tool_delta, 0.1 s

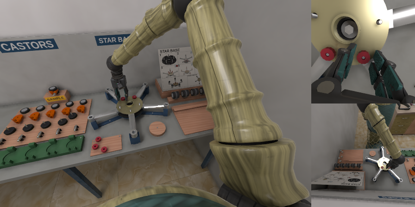R -221 522 659, 1 100 0, -100 1 -5, 40. Base. Head -24 42. Camera 624, 0 66 75, 100 0 0

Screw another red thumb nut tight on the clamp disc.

R501501500500501449500 B500500500 E501500
